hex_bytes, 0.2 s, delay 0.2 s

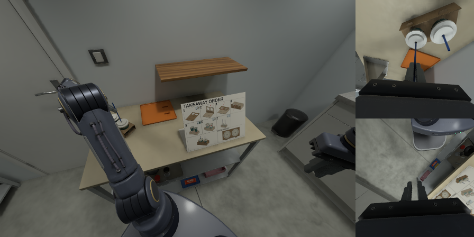R 394 346 137, 0 100 0, -87 0 49, 14. L -379 462 539, 44 84 32, -59 0 81, 5. Base. Camera 664, 0 70 71, 100 0 0

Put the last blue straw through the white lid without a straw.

800800800800800800DE788E8038DB800800800EE4800800800
